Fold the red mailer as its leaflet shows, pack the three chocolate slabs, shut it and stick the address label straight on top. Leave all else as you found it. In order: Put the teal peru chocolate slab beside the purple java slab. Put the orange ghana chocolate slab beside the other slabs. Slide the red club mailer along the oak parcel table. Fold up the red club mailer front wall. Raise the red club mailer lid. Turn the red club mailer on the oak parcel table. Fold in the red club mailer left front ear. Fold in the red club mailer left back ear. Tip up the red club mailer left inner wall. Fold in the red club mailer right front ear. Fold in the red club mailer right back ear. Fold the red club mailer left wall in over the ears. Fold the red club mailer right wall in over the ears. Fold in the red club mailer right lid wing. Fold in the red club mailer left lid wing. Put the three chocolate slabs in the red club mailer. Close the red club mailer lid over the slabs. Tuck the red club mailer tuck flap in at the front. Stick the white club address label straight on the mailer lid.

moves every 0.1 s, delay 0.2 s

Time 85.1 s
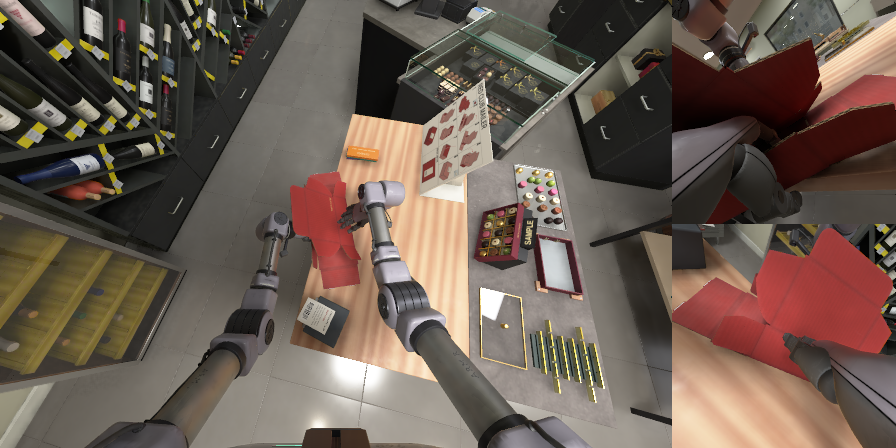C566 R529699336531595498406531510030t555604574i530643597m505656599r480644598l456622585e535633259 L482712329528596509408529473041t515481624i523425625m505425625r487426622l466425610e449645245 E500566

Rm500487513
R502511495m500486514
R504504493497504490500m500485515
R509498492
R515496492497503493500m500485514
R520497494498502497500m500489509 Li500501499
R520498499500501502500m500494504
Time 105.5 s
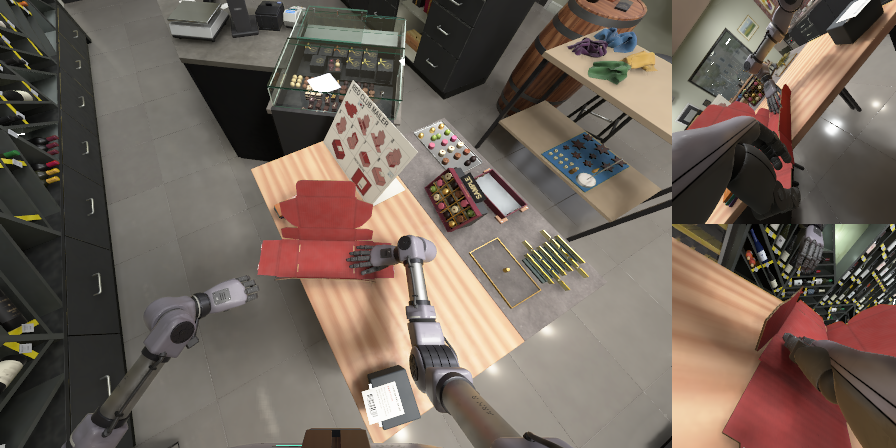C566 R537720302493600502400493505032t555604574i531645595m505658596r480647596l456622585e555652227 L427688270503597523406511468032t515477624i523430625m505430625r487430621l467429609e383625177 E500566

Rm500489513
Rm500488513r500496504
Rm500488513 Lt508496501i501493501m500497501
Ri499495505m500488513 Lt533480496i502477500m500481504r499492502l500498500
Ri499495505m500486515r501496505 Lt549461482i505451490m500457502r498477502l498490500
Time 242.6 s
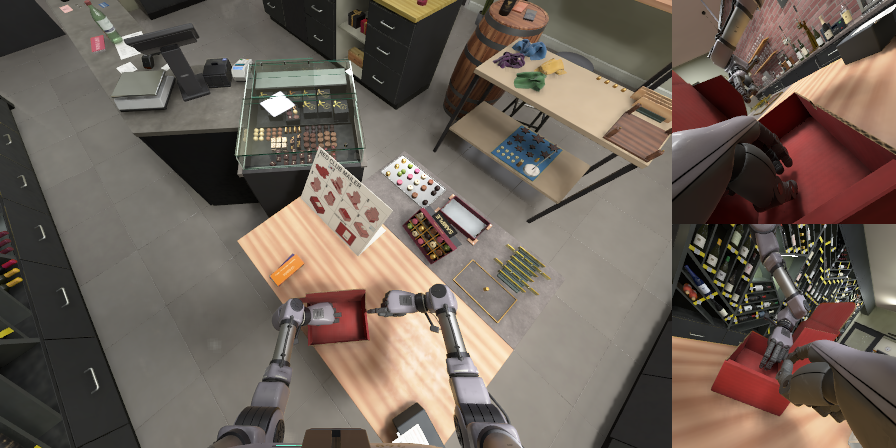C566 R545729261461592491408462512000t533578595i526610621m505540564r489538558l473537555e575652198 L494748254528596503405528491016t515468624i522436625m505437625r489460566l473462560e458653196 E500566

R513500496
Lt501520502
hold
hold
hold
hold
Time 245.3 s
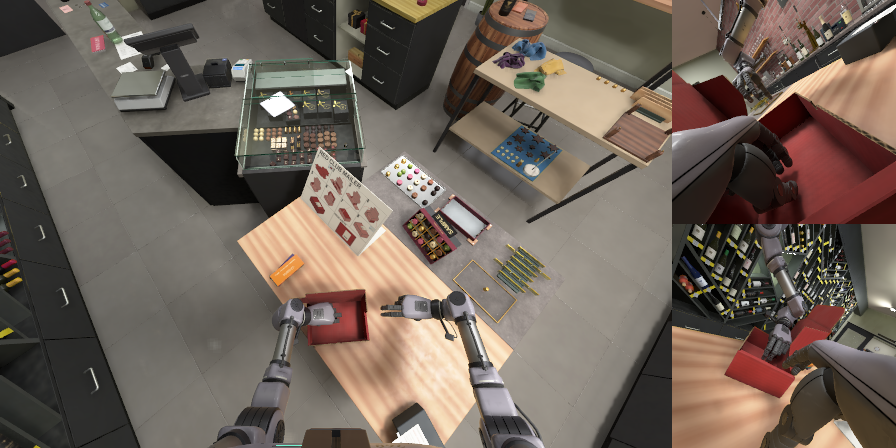C566 R555728257461592498409462514096t515488623i526604625m505606625r489540566l473538559e586648192 L494748254528596502405528491019t515471624i522436625m505437625r489460566l473462560e458653195 E500566

R488491480503504502500t500511500i499490500m500489500 L495470497501498494500t499493500
R489492480503504502500t500510500i499491500m500489500 L490458491501497490500t499484499
R487493480503505503500t500510500i500496500m500489500 L484455489501497488500t499484498
R485493482503505503500t500504500i500497500m500495500 L478458490501497489500
R482494485502504502500t500503500m500496500 L466473493501498493500t500495499
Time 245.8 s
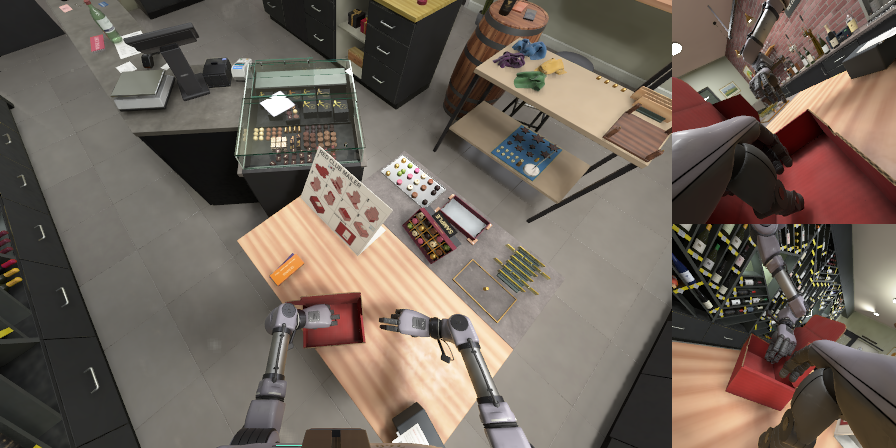C566 R549723246459591506411458520069t515503625i524586626m505590625r489540566l473538559e587643176 L492735251535594504407535489029t515480626i522436625m505437625r489460566l473462560e456652185 E500566

R478495488502503501500t500503500 L455486495500499497500
R472497493 L447493497
R469498496t500507499i500496499m500496499r500500499 L446497498
R465499499t500499500i500499500m500499500r500501500 L446501503499499501500
R463500500t500499500 L447504507498498502500
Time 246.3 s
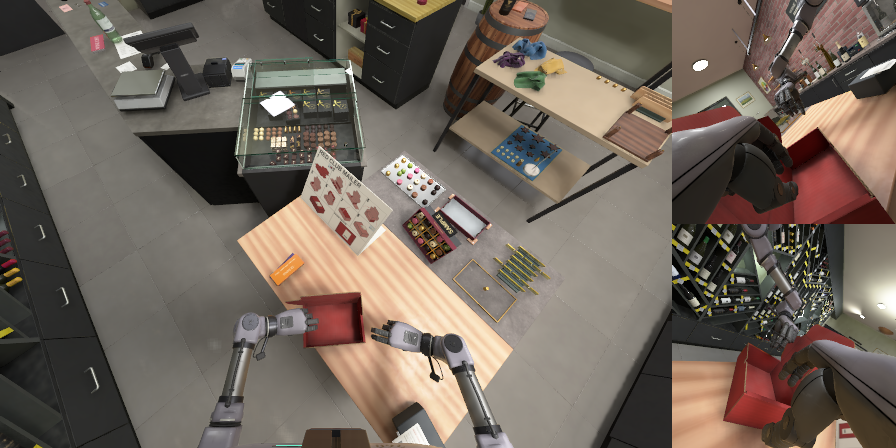C566 R538720239457589512414455524057t515510625i524583626m505583625r489540566l473538559e580641165 L473721248544589506412545487018t515470624i522436625m505437625r489460566l473462560e433649176 E500566

R463500502t500498500i500502500m500502500r500500501 L448506509497498503500
R462500501 L447508510497498504500
R463501501m500501500 L449508511498498504500
R465501501 L451507510498498504500
R478500501 L470504506
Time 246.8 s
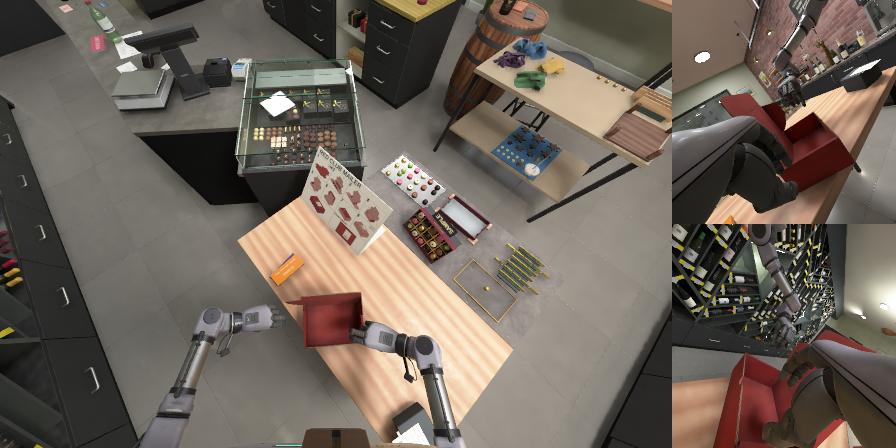C566 R518719239456589512414455524056t515511624i524582625m505582625r489540566l473538559e557644163 L444724251541591503410541483018t515470624i522436625m505437625r489460566l473462560e408645182 E500566

hold
hold
hold
hold
hold
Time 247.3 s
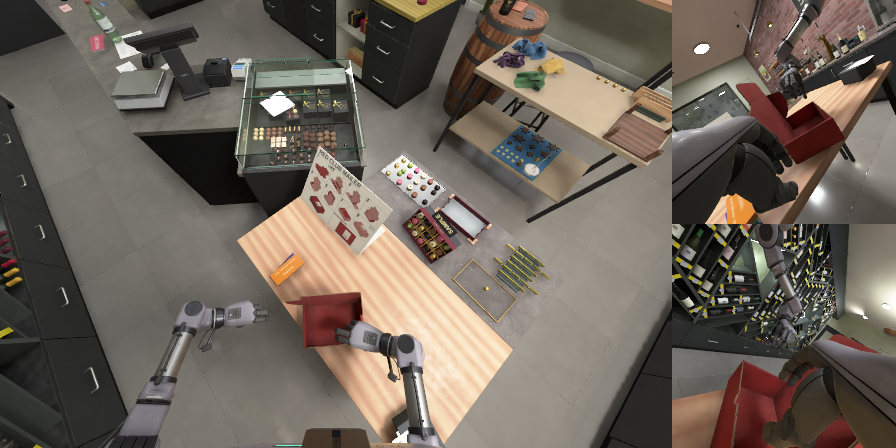C566 R508719239457589512414455524056t515511624i524582625m505583625r489540566l473538559e545644164 L430725254538593502409537480018t515470624i522436625m505437625r489460566l473462560e401642188 E500566

R501500501
hold
hold
hold
Lt504498500i500496501m500499500
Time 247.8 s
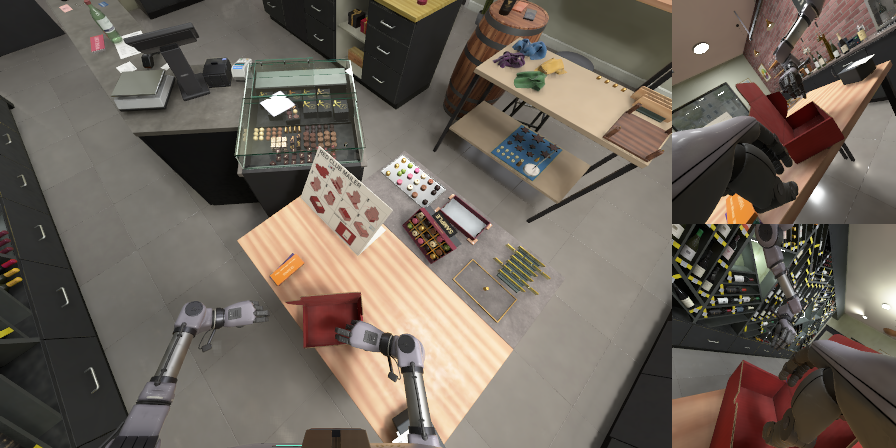C566 R508719239457589512414455524056t515511624i524582625m505583625r489540566l473538559e546644164 L430725254537593502409537480018t515470624i522436625m505437625r489460566l473462560e401642187 E500566

Lt527487497i502477501m500488504r500501506l500500501
Lt546469485i505449493m500456504r500492533l500501514
Lt546452469i507437480m500428490r497450553l496478540
Lt522444458i506448476m500431479r492406533l487434537
Lt498454464i504469479r491403498l483418512
Ll486437487
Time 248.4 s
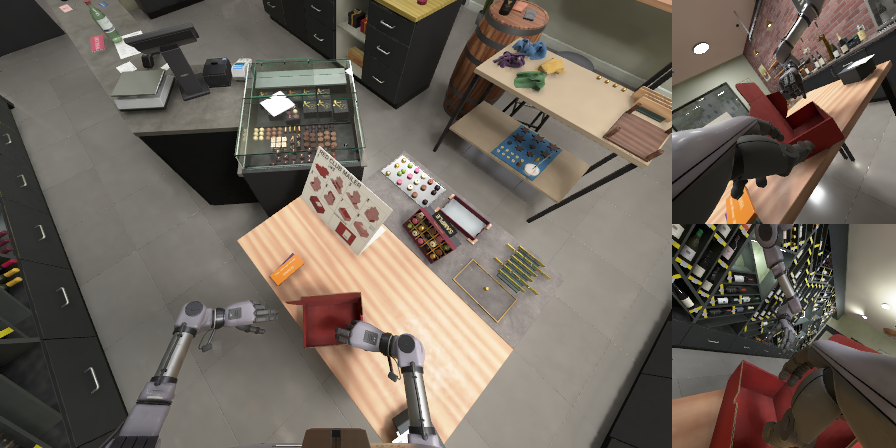C566 R509719239457589512414455524056t515511624i524582625m505583625r489540566l473538559e546644164 L430725254537593502409537480039t567434605i528380615m505381626r488438613l472456588e401642187 E500566

Lt491492495i500497497m500497498
Lt496503505i499507506m500526514r501505504l499495495
Lt493511512i498518515m500574513r505554522l505522514
Lt485516515i497523517m500601476r509598499l514566510
Lt478517512i498518512m500577442r507593457l517581476
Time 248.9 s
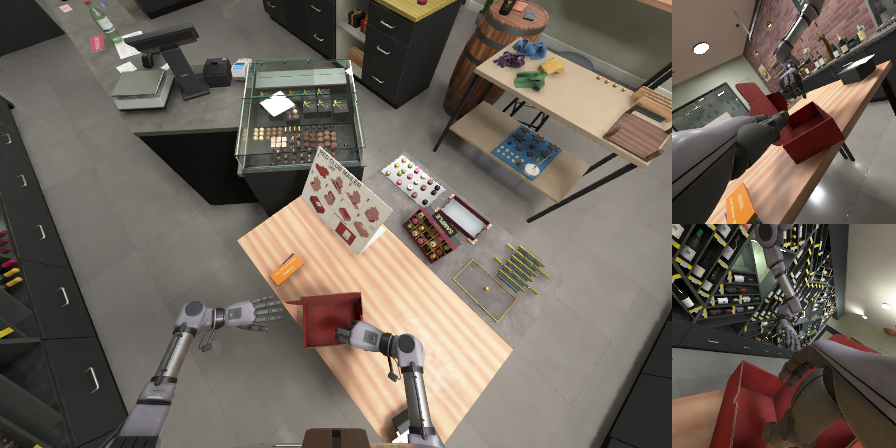C566 R508719239456589512414455524056t515511624i524582625m505583625r489540566l473538559e546644164 L430725254537593502409537480021t558402580i529364604m505368619r481361604l456381588e401642187 E500566

Lt481513507m500534443r504554442l511558453
Lt488505500i499508504l504522460
Lt495504501m500500491l500502485
Lr500499494l500500495
R494507506 Lm500500499r500498495l500499496
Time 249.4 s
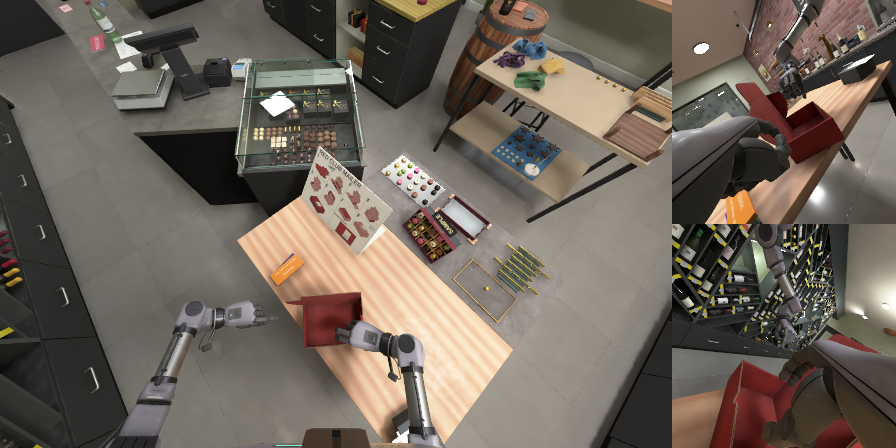C566 R508719239456589512414455524056t515511624i524582625m505583625r489540566l473538559e546644164 L430725254537593502409537480000t534420593i527387620m505460566r489464564l473465559e401642187 E500566

R484519515
R480528518
R485532511500501500500
R491533505
R493532503500500500500
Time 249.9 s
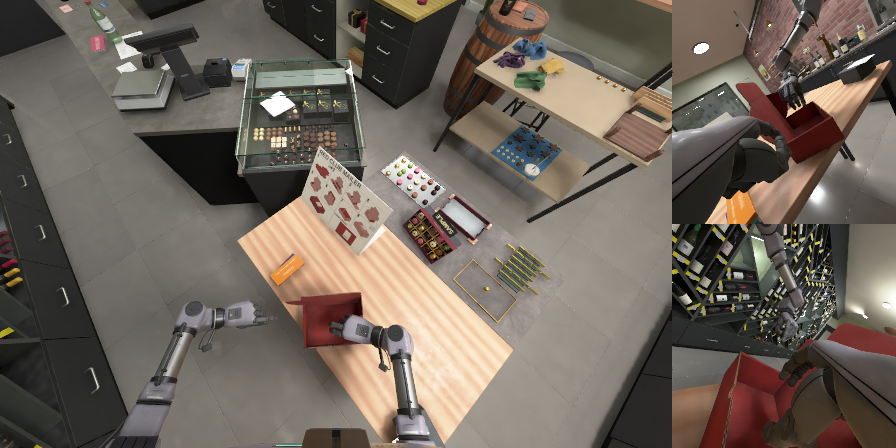C566 R502728245456589512414455524056t515511624i524582625m505583625r489540566l473538559e542647171 L430725254537593503409537480000t533422595i526390621m505460564r489462558l473464554e401642187 E500566

R493529504
R495523504
R497518503
R498516503
R499511502
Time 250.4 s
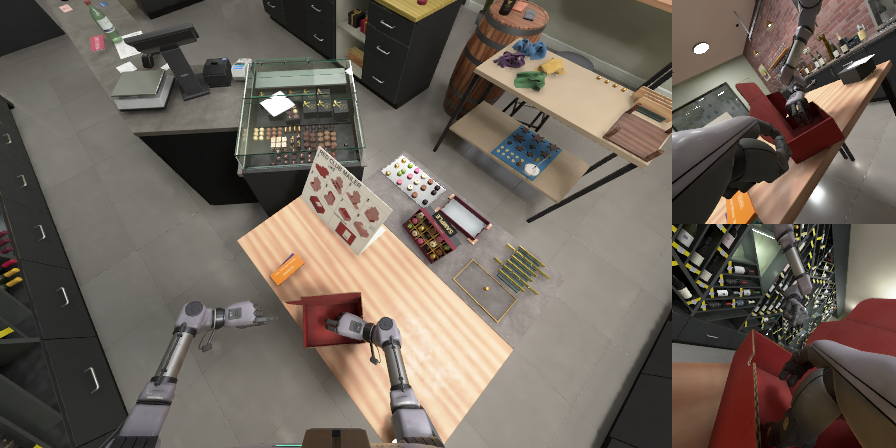C566 R499744247456589512414454524056t515511624i524582625m505583625r489540566l473538559e543652184 L430726254537593503409537480000t533422595i526390621m505460564r489462558l473464554e401642187 E500566

R499508500t499495501 L499500500
Rt498491501
Rt497488501
Rt497486501
R496506499t497484501
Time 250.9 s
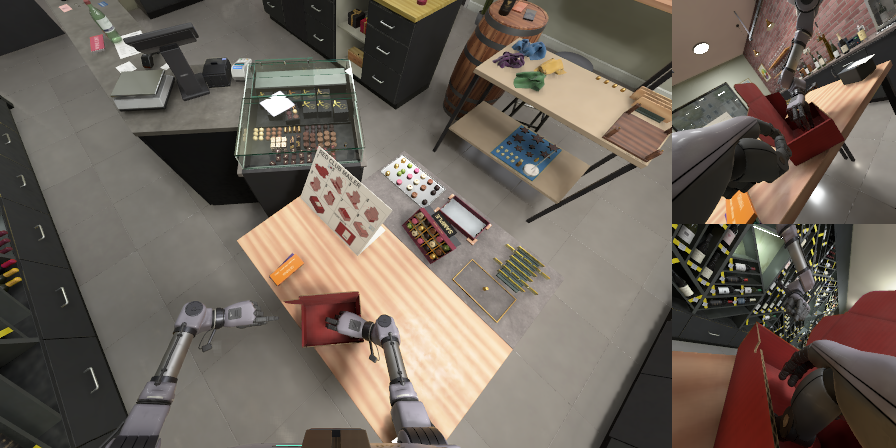C566 R499746248457590512414456525047t517520623i524582625m505583625r489540566l473538559e543653187 L430726254537593503409537480000t533422595i526390621m505460564r489462558l473464554e401642188 E500566

R497507499t496483501
R497508499t496482501
Rt496480501
Rt495478501
Rt495477501
Rt495475500
Rt494474499
Rt494473499
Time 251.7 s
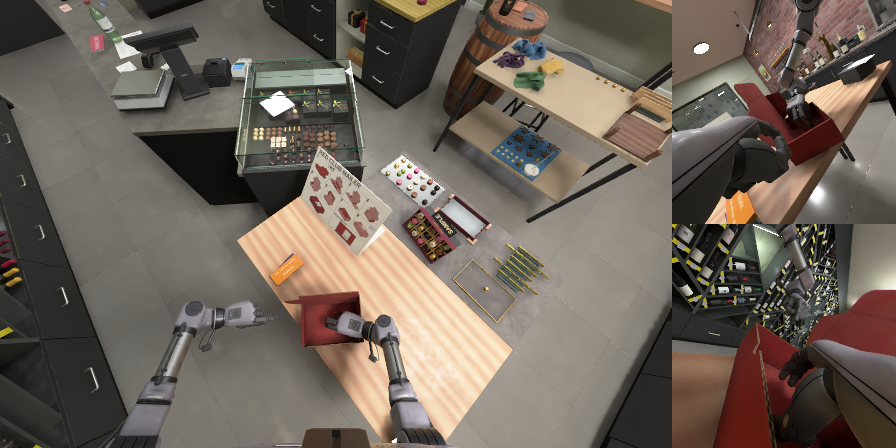C566 R499746248458590511414456525048t517519624i524582625m505583625r489540566l473538559e542652187 L430726254537593502409537480000t533422595i526390621m505460564r489462558l473464554e401642188 E500566

Rt494472498 L499503510496502499500
Rt494472498 L500509529490505498500
R499508500t494472498 L502510545487507497500
Rt494472498 L504506549485509497500
R500508499 L509501538487509498500
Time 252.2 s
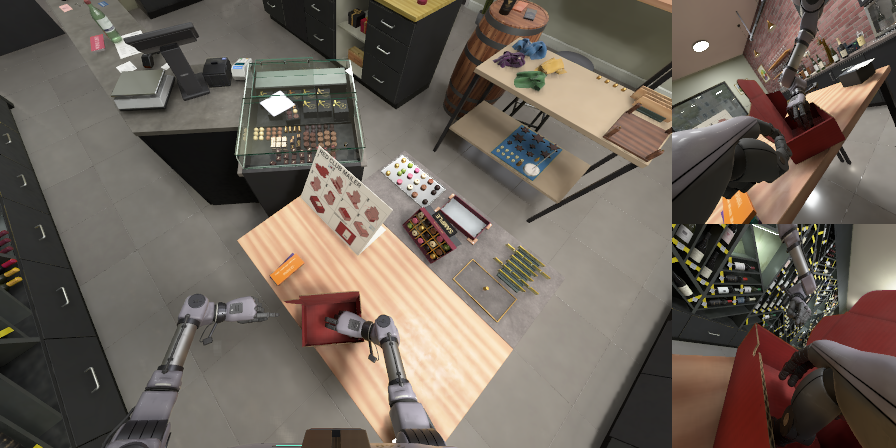C566 R498746248458590511414456525051t516516624i524582625m505583625r489540566l473538559e542652187 L430728258539592495409537481000t533422595i526390621m505460564r489462558l473464554e404646197 E500566

L516499523492506499500
Rt493474497 L519500508495503500500
Rt493475497 L521500502497501500500
L519500499
Rt493476497 L515500494
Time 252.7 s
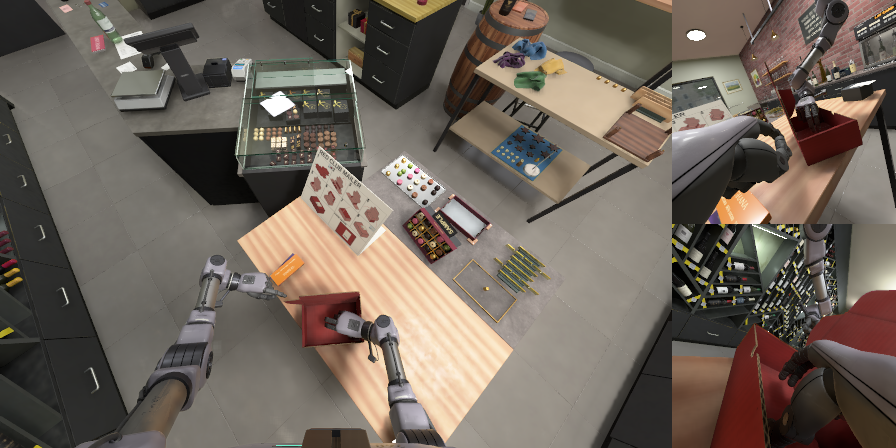C566 R498745248457590511414456526053t516514624i524582625m505583625r489540566l473538559e542652187 L436729274541587473409538484000t533422595i526390621m505460564r489462558l473464554e416648228 E500566

Rt493478497 L508500488
Rt494480498 L501500481501499500500
Rt495482498 L499500478503498500500
Rt495485499 L502500476505497501500
R501508499t495486499 L506500477506496501500
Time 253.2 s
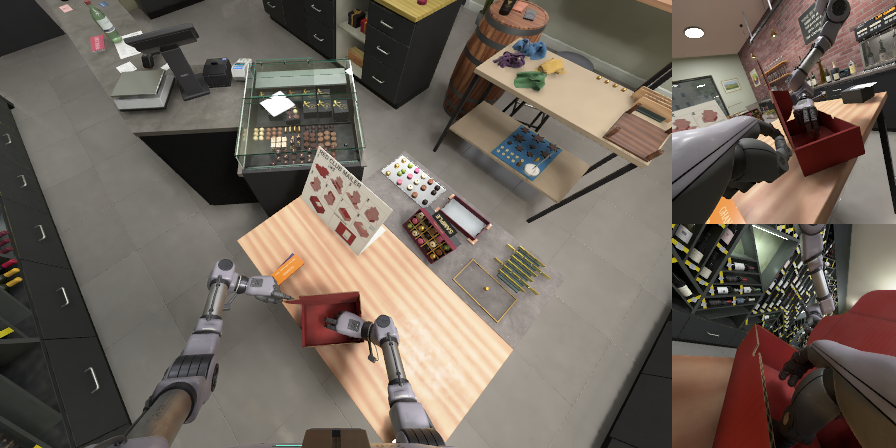C566 R498746248457590512414456525053t515514622i524582625m505583625r489540566l473538559e542652187 L442729269540587473409537484000t533422595i526390621m505460564r489462558l473464554e418650220 E500566

L510500478506495501500
R500507500 L515500481506495501500
R500508500t496485501 L520499484506496500500
L522498491506496500500
L522497498507496501500i500496498
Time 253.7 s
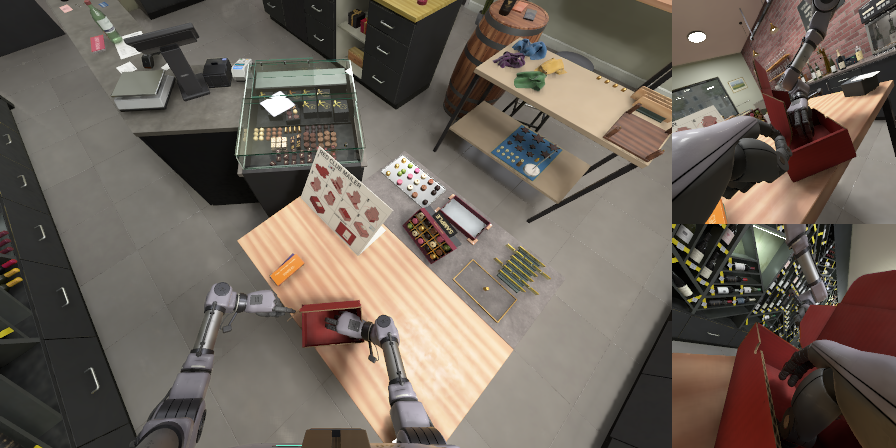C566 R498746248457590512414456525052t515515620i524582625m505583625r489540566l473538559e543653188 L446729259540591485409537480000t533422595i526393623m505460564r489462558l473464554e416651199 E500566

L521496503507496501500
R499508500 L520497509506496501500i501495498
L518498513505497501500i501493497
L516498516504498501500i501493497
L513500519503498501500i501493497
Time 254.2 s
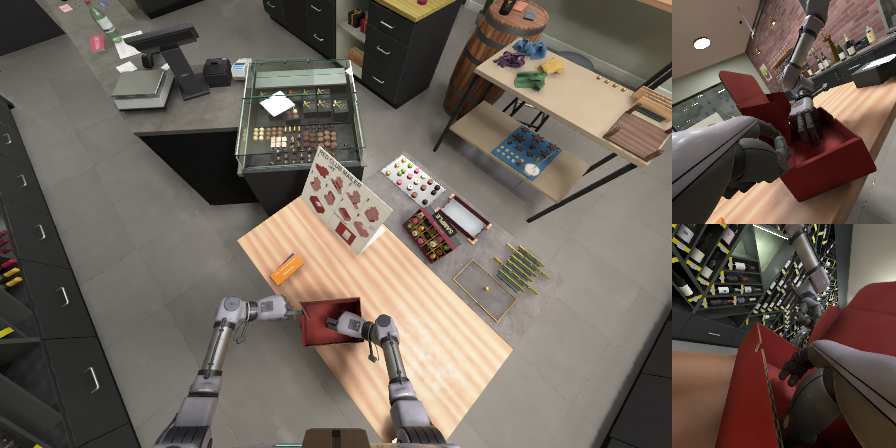C566 R499747248457590512414456525050t516517620i524582625m505583625r489540566l473538559e543653188 L457727258539592499410538478000t533422595i526394622m505460564r489462558l473464554e423651188 E500566

Rt496482502 L510501522502498501500i501494498
L507503522500499500500
L503505521498500500500
R498508498t497482502 L501505517498501499500i500498499
L500503509
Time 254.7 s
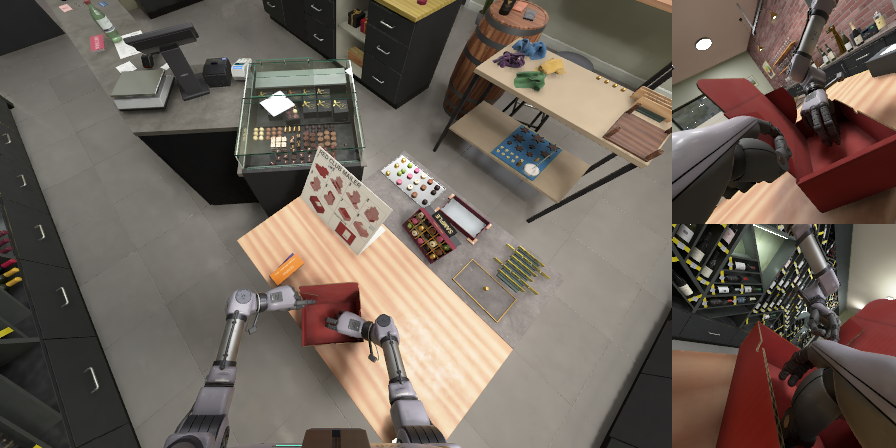C566 R499747248458590512414456525049t515518620i524582625m505583625r489540566l473538559e543653188 L463728268538592504410538477000t533422595i527387620m505460564r489462558l473464554e429653194 E500566

R499508496t500481502 L500501503
hold
R499509497t502481502 L499499496500498501500i500501501
L499496487502498502500i500501501
Rt502480502 L496495480502498502500i500502502
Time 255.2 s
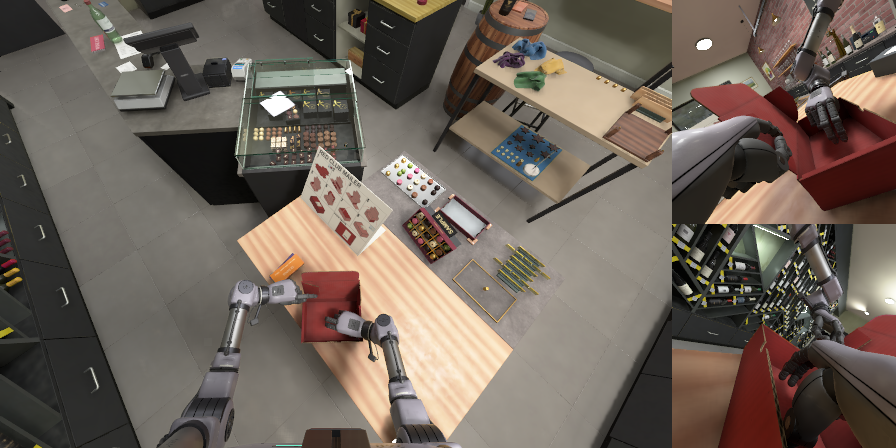C566 R498747249457590512414456525048t513519619i524582625m505583625r489540566l473538559e543653189 L463729272539592502410539478000t533422595i527385619m505460564r489462558l473464554e430654200 E500566

L493496478i500505502
Rt502480502 L490498480499501499500
L488500481497502499500i500502501
R498509495t502480502 L485502484496503499500i500502501
Rt502480502 L483504486495503499500
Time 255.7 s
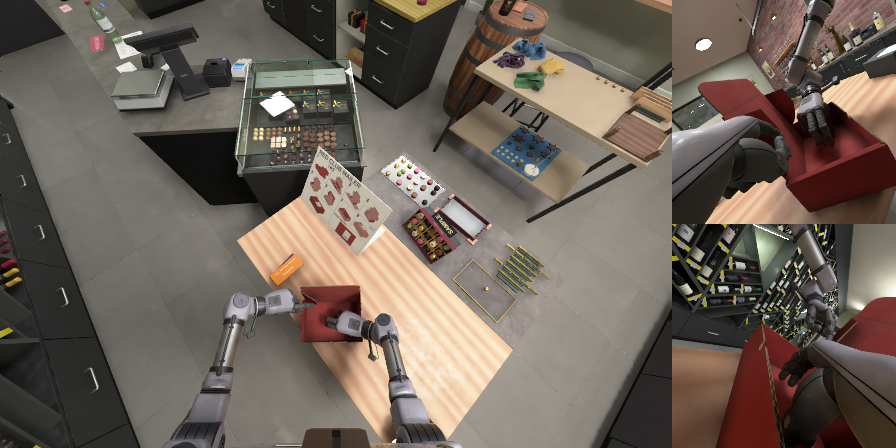C566 R499747249457590512414456525048t515519619i524582625m505583625r489540566l473538559e543653189 L461727263538592504410538477000t533422595i526390621m505460564r489462558l473464554e427652189 E500566

L480503489494503499500
Rt502480503 L476503491495503499500i500499499
L468503490498501500500
L458501485503496501500
Rt502480503 L462500485505495501500
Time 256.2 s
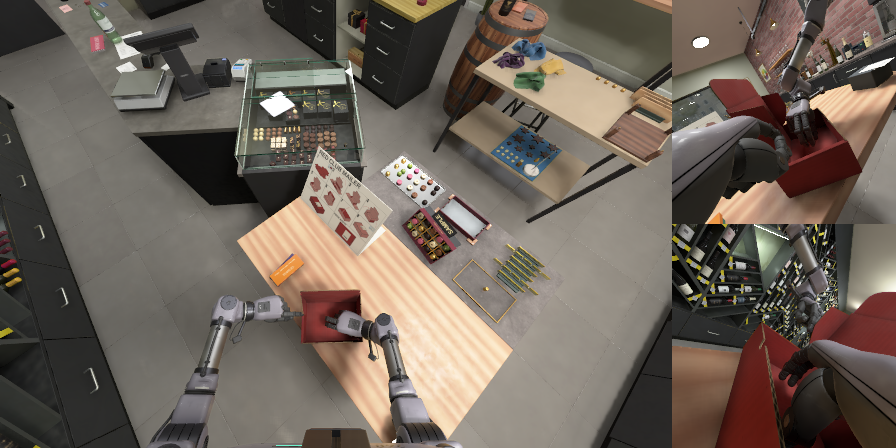C566 R499747249457590512414456525047t516520619i524582625m505583625r489540566l473538559e543653189 L452728257540592494410538479000t533422595i526392622m505460564r489462558l473464554e418650190 E500566

R497509493 L479500491504497501500
R498510494
L500500498
R497509494
Lt500502502
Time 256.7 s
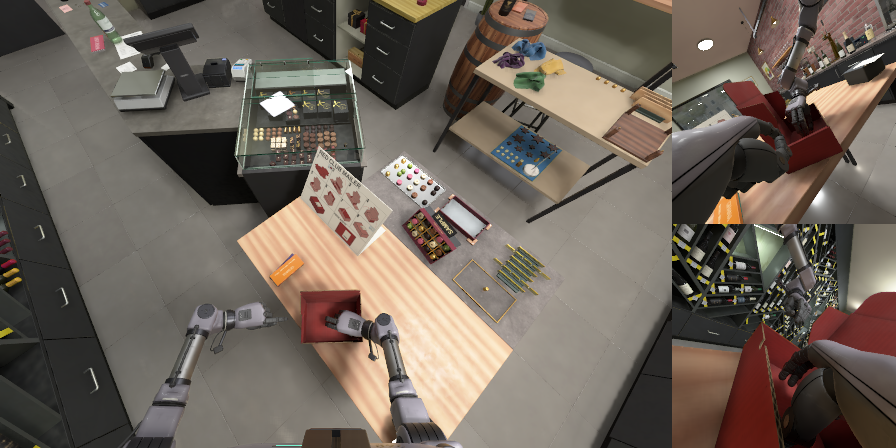C566 R499747249457590512414456525047t516520619i524582625m505583625r489540566l473538559e543653189 L438728253539592501410538477000t533422595i526390621m505460564r489462558l473464554e407645186 E500566

L499500499t499516516i500501501m500501512r500500501
Lt494543529i500502502m500490540r500500503l500500501
Rt503479503 Lt489569528i499505503m500459557r500499505l500499503
Lt485573514i500504502m500436547r500499505l500499504
Lt487553501m500443522r500498504l500499504
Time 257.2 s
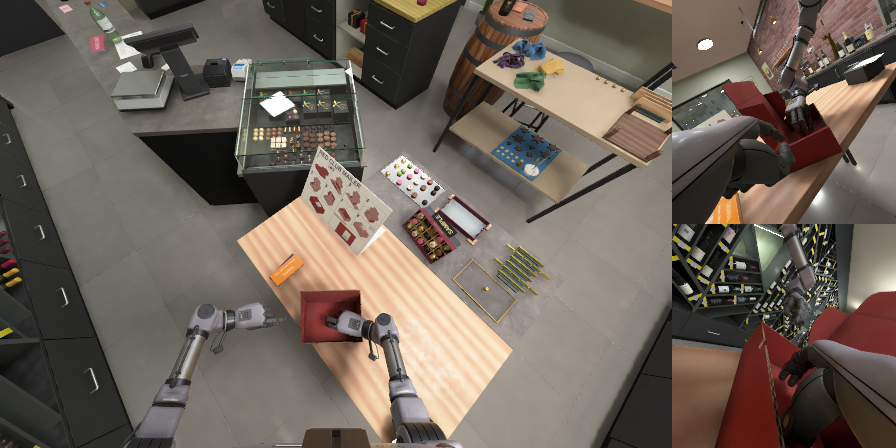C566 R499748249458590512414456525047t516520619i524582625m505583625r489540566l473538559e543653189 L438728252538592501410538477000t532437610i526391622m505462578r489462559l473464554e407645186 E500566

Lt492528496m500470503r500499503
Lm500488499r500499502
hold
Lm500497501
hold
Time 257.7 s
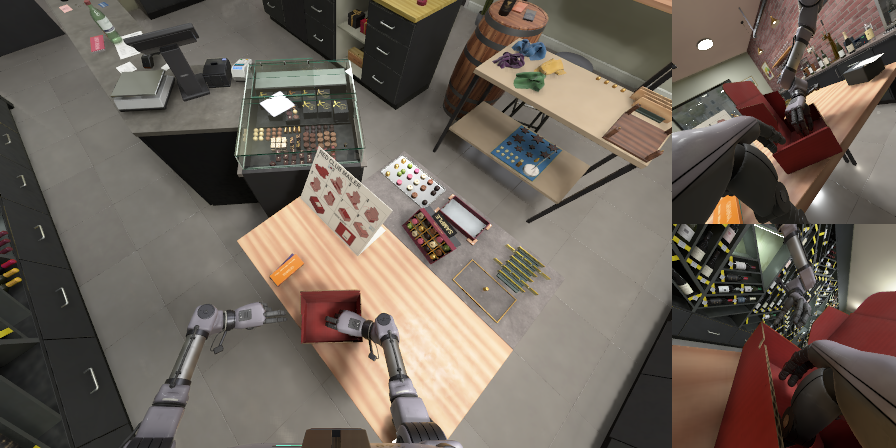C566 R499748249458590512414456525047t517520619i524582625m505583625r489540566l473538559e543653189 L438728252538592501410538477096t516511623i526395624m505397625r489460566l473463559e407645186 E500566

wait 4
Rt502479503
L499500499
R499508495 L501500500 B499502501
R502508496 L504500503 B497504502
R506509498 L507500504500501500500 B495507503
R508509499500501502500 L510500506 B494509504
R508509500 L510500506 B494510504
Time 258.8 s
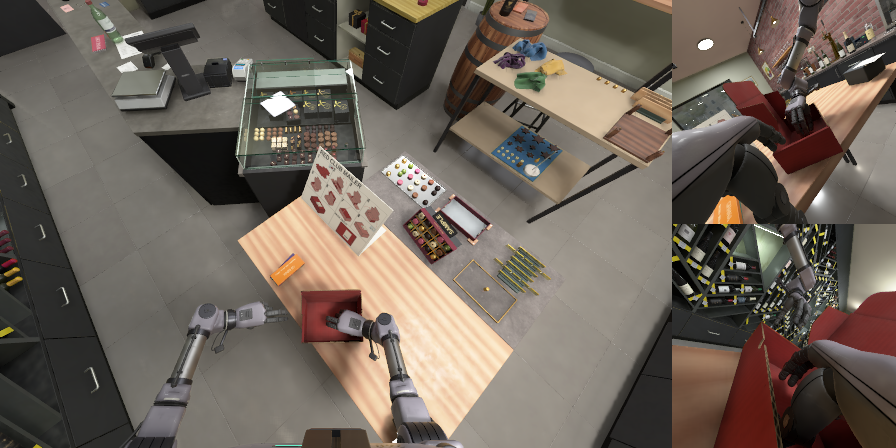C566 R500747250458590513414456524047t517520619i524582625m505583625r489540566l473538559e544653189 L439728253538592501410538477096t515512623i526395624m505393626r489460566l473463559e408646186 E500566

R508509499500501501500 L509500506499501500500 B494510504
R505509498 L507500504 B495508503
R502509496 L504500502 B497505502
hold
hold
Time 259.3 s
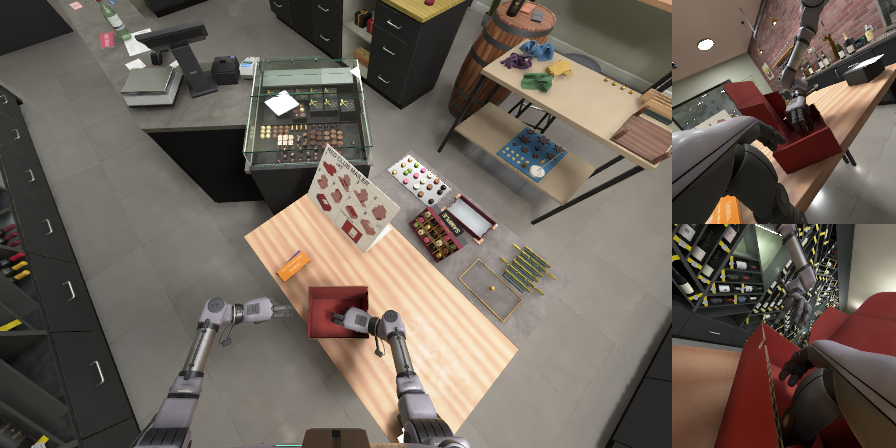C566 R505747253458590513414456526047t517520619i524582625m505583625r489540566l473538559e547654191 L445728257539592500410538478096t515512623i526395624m505393626r489460566l473463559e412648189 E500566

hold
hold
hold
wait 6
R497504493 L497501503501506503500t500492501i499508501m500503499
R497499493499501503500 L496502507503512506500t500490501i499509501m500507499
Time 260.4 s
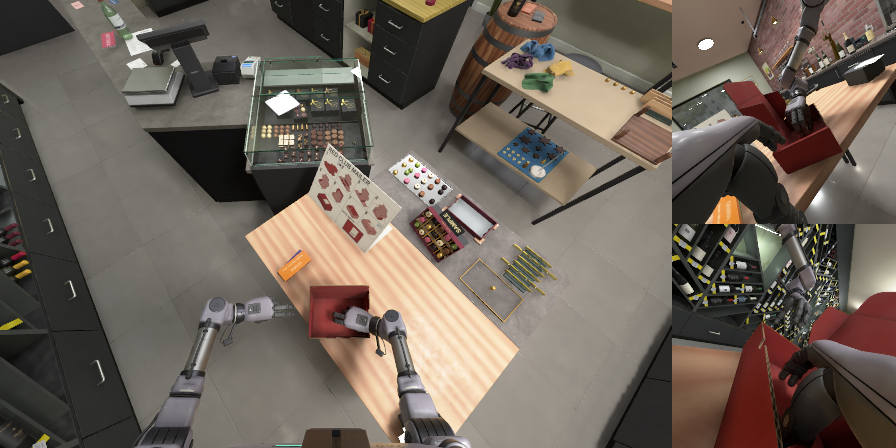C566 R506747253458590513414456526047t517520619i524582625m505583625r489540566l473538559e548654191 L445728257539592500410538478096t515512623i526395624m505393626r489460566l473463559e413648189 E500566

R498495494 L496502509504515507500i499508501m500510500
R500491495 L496502507503515508500t500493501i500504501m500503501
R500481498t501488500 L495502507502514508500t500481501i499510501m500508501r500500498l500499498
R500469500t499498500 L495502508502514507500t499500500i500501500m500503500r500500501l500499500
R500460500t497508502 L494502508503514507500r500500501
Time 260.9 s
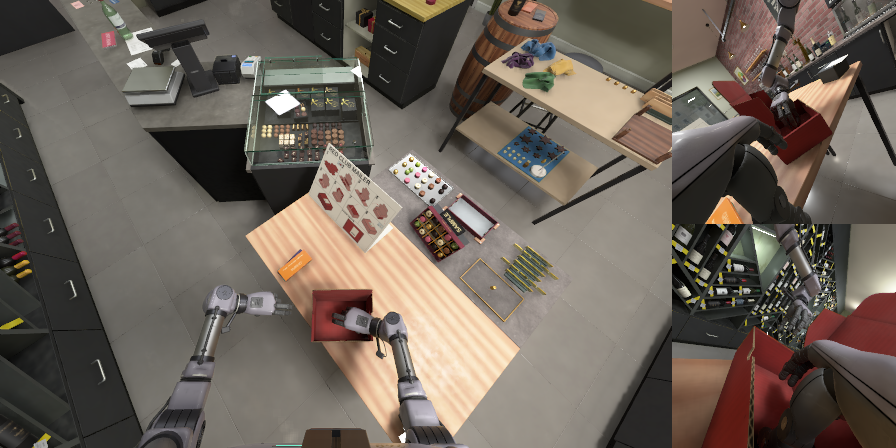C566 R505743251457589513415455527065t519502622i524582625m505583625r489540566l473538559e547653188 L443729261528596497404528501083t516501624i525405626m505401626r489460566l473463559e417651196 E500566

R501457499t497510502 L495502509503514508500r500500501
R506463490t498509502 L496502508503514508500m500499500
R513469479500501500500t499505501 L496502508503515507500i500499500
R520475467499502500500 L496503507502514507500
R525479464499504500500 L496503508502514507500
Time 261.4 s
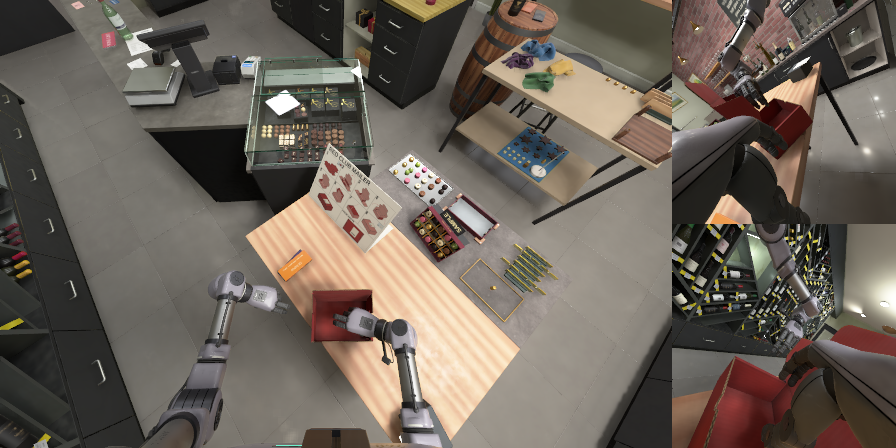C566 R507723249456589513415454527057t516510624i524582625m505583625r489540566l473538559e545649174 L439730265514599497405514528082t514502624i525405625m505405626r489460566l473462559e423653205 E500566

R529488478499505498500 L496502507502514508500
R532496495498507496500 L495502507503513507500
R537501508497509495500 L497501505502508504500
R541503511496509493500
R544503512496510492500 L501501500
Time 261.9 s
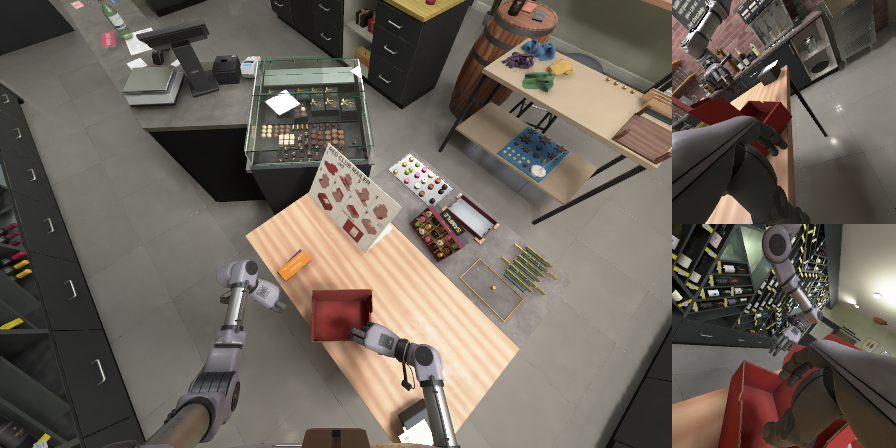C566 R522716239462591515416459537056t515511625i524582625m505583625r489540566l473538559e557641157 L436731269501600500414501551082t514502624i525405626m505405626r489460566l473462559e431654212 E500566

R543503513496510493500
R544503513496510493500
R541503512497509493500 L500500500
R525502507499506495500
hold
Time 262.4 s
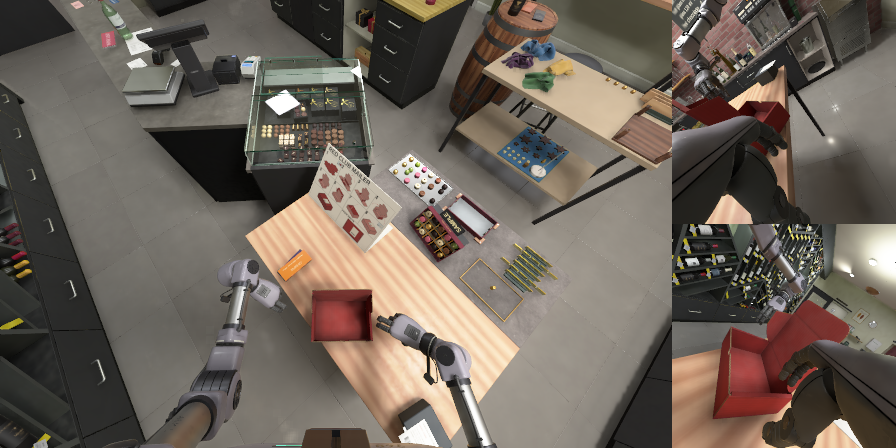C566 R546717246476596513420473554056t515511625i524582625m505583625r489540566l473538559e576638158 L436731269500600500414500551082t514502624i525405626m505405626r489460566l473462559e432654213 E500566

R500500500
hold
hold
B509498493
B524496482
R501500504500500500500 B539492470
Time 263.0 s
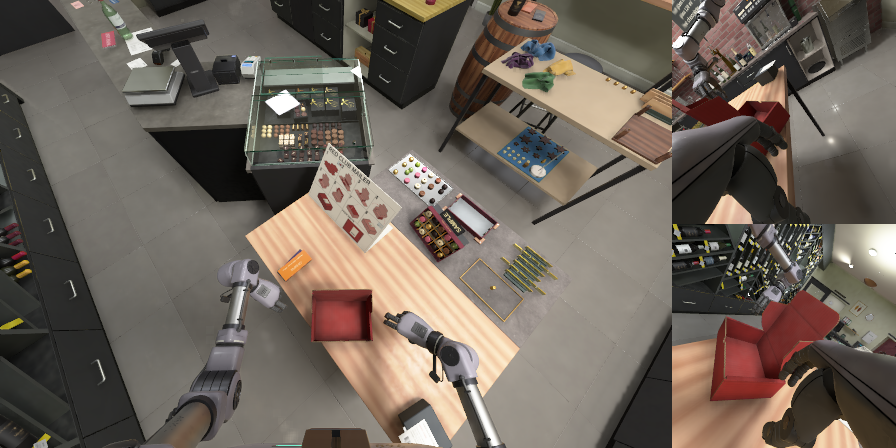C566 R551718247480597513421476557056t515511625i524582625m505583625r489540566l473538559e581637159 L436731269500600500414500551082t514502624i525405626m505405626r489460566l473462559e432654213 E500566

B549490463
B553489460
B551489462
B542491468
R500500498 B529494477
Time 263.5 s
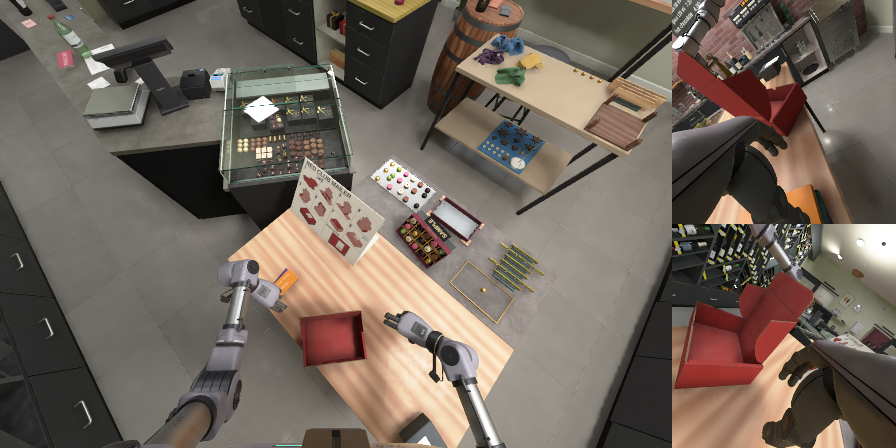C566 R551718247480597513421476557056t515511625i524582625m505583625r489540566l473538559e581637159 L436731269500600500414500551082t514502624i525405626m505405626r489460566l473462559e432654213 E500566

B513498489
hold
hold
hold
hold
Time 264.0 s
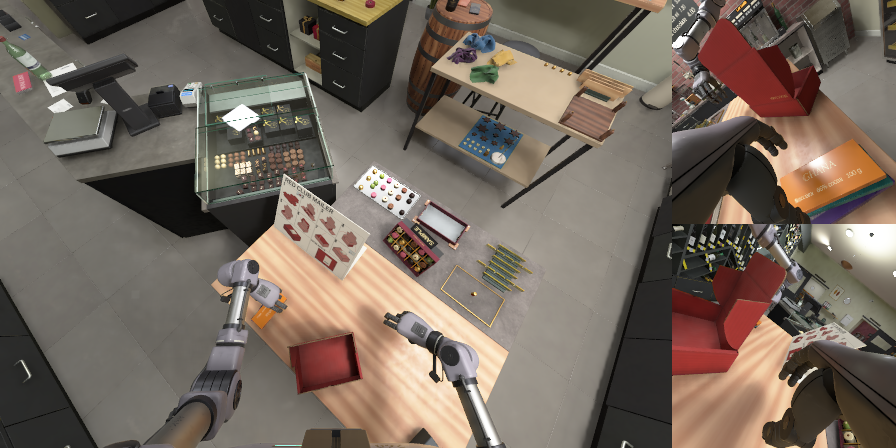C566 R551718247480597513421476557056t515511625i524582625m505583625r489540566l473538559e581637159 L436731269500600500414500551082t514502624i525405626m505405626r489460566l473462559e432654213 E500566

hold
L495506496t500501500i500499500m500499500
L490512493500499500500t500504500i500496500m500495500
L488514491
L489514492500499500500
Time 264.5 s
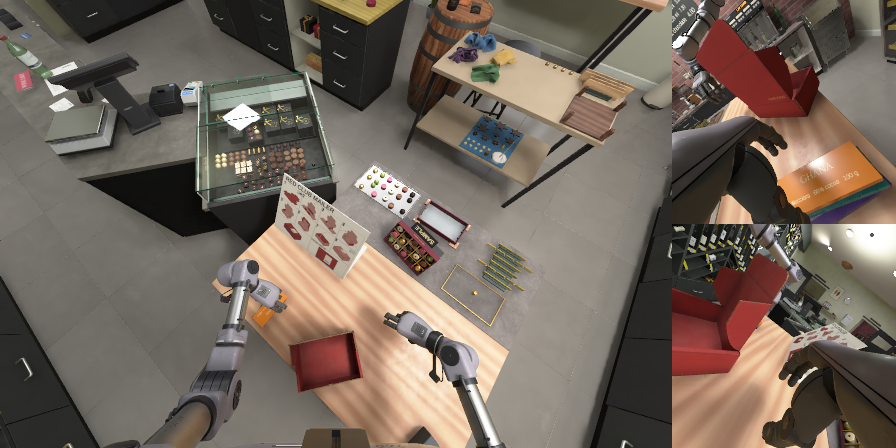C566 R551718247480597513421476557056t515511625i524582625m505583625r489540566l473538559e581637159 L436732269500600500414500551083t514502624i525404626m505404626r489460566l473462559e431654213 E500566

L493516495i500499500
L496517497
L499517499
L500518500
L501518501
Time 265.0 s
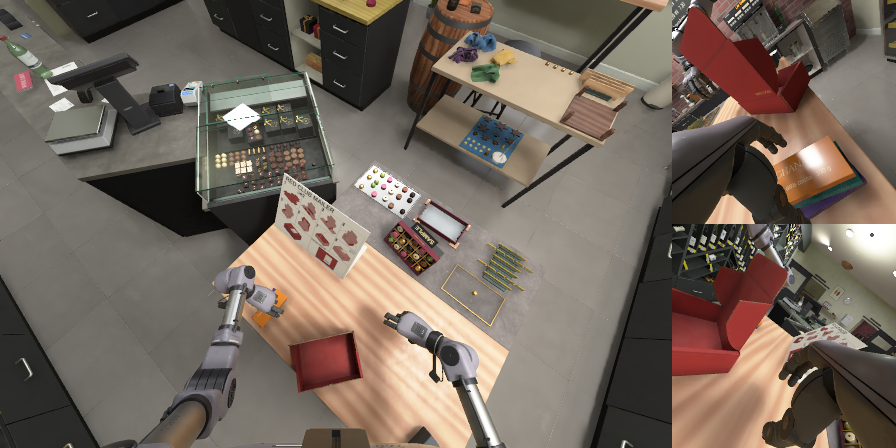C566 R551718247480597513421476557056t515511625i524582625m505583625r489540566l473538559e581637159 L431741265501600499413501550091t514506624i525400625m505400626r489460566l473462559e429653214 E500566

L500516501
L500510500501500501500
hold
L500501499
hold
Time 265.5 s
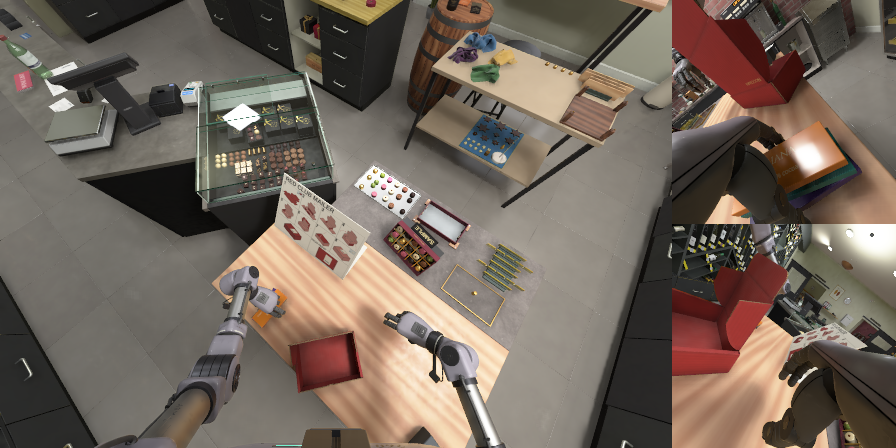C566 R551718247480597513421476557056t515511625i524582625m505583625r489540566l473538559e581637159 L431749266500600500413500550091t514506624i525400625m505400626r489460566l473462559e430653221 E500566

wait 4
L499500499
hold
hold
hold
Lt501497500i500502500m500501500
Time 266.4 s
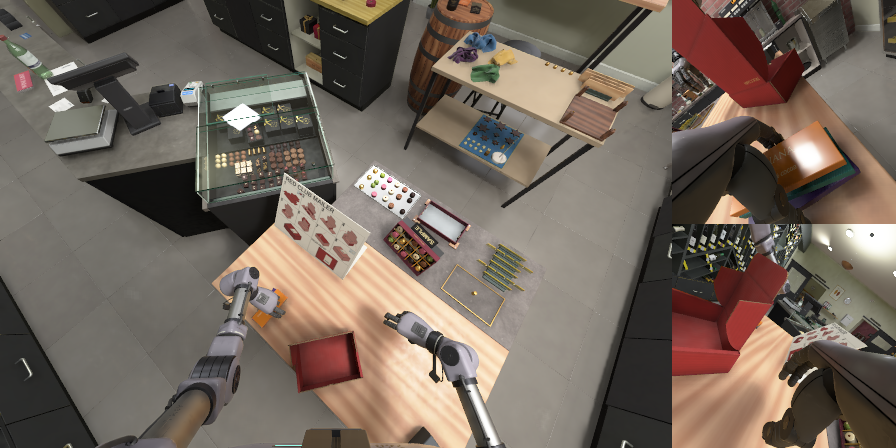C566 R551718247480597513421476557056t515511625i524582625m505583625r489540566l473538559e581637159 L431749265500600500413500550091t514506624i525400625m505400626r489460566l473462559e430653220 E500566

L499500501t501494500i500505500m500504500
hold
L499500501t500494500i500504500m500504500
L499500500t500494500i500504500m500505500
Lt500494500i500505500
L498500501t500494500i500504500m500505500
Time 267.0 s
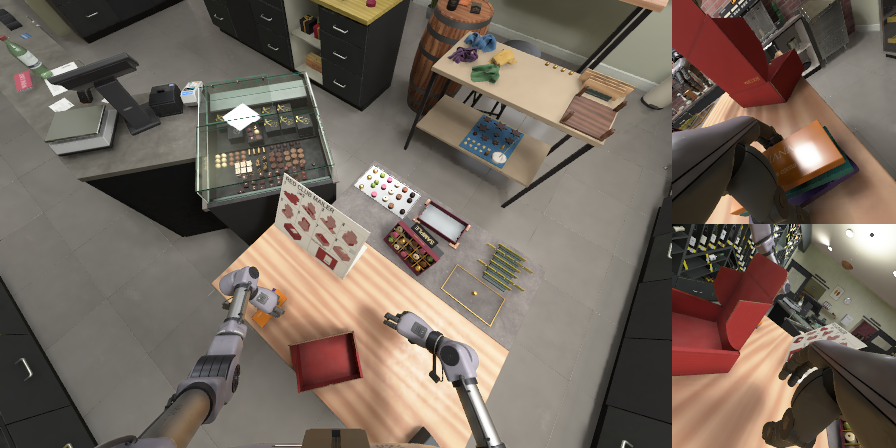C566 R551718247480597513421476557056t515511625i524582625m505583625r489540566l473538559e581637159 L430749266500600500413500550079t515499624i525406626m505404626r489460566l473462559e430653221 E500566

Lt500494500i500504500m500505500
Lt499500500i500505500m500505500
L500500500t500502500m500505500
Li500505500m500505500
Lt500501500i500505500m500505500
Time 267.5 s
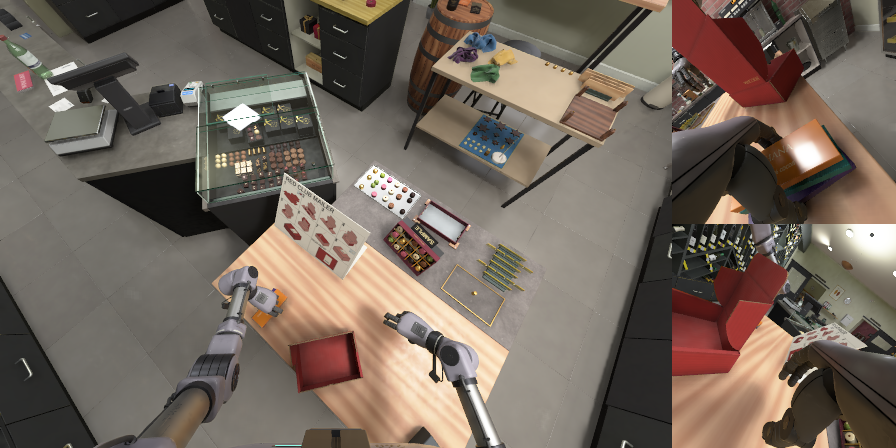C566 R551718247480597513421476557056t515511625i524582625m505583625r489540566l473538559e581637159 L430749266500600500413500550066t515494624i524413625m505411626r489460566l473462559e430652221 E500566

Li500505500m500505500
Li500505500m500505500
Li500505500m500505500
Li500505500m500506500
Li500505500m500506500
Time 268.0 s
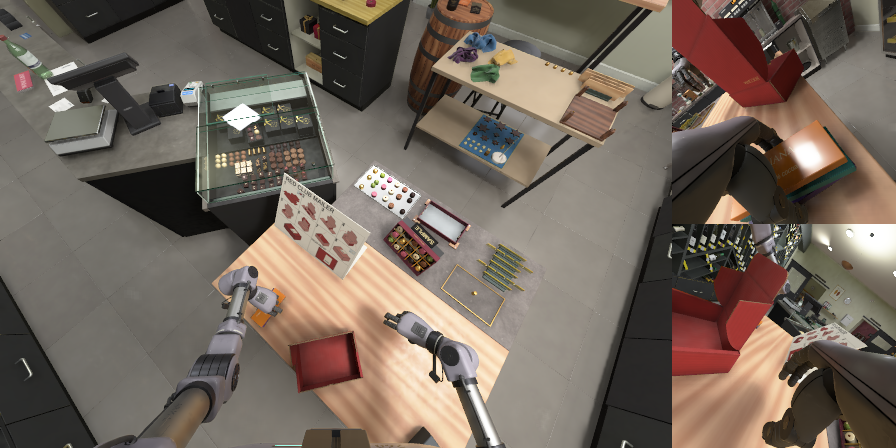C566 R551718247480597513421476557056t515511625i524582625m505583625r489540566l473538559e581637159 L430749266500600500413500550061t515495624i523420625m505418626r489460566l473462559e430652221 E500566

Li500505500m500506500
Li500501500m500506500
Lt500495500i500502499m500502499
Lt501485500i500505499m500504498r500500498l500500499
Lt501477499i499509498m500508497r500500497l500500497
Lt501475498i499511498m500510497
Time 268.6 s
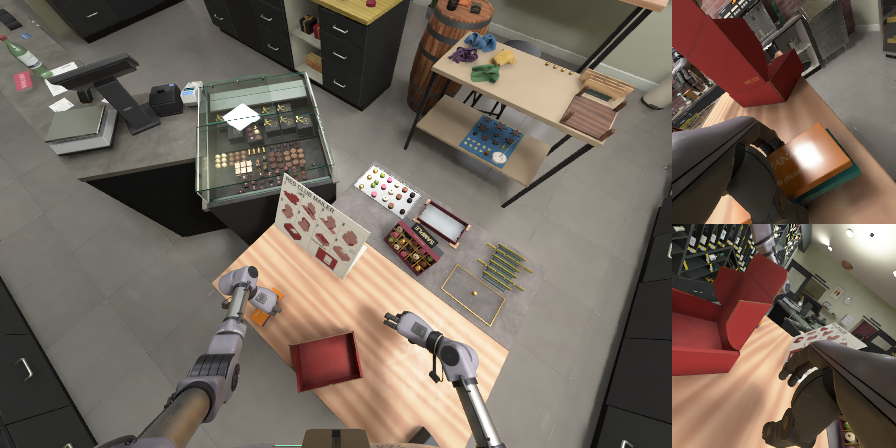C566 R551718247480597513421476557056t515511625i524582625m505583625r489540566l473538559e581637159 L430749266500600500413500550056t515495624i523425625m505425626r489460566l473462559e430652221 E500566

Li499512498m500512497r500500497
Lr500500497l500500498
L499499501t502477498l500500498
Lm500511497r500500497l500500498
Ll500499498
L500500500
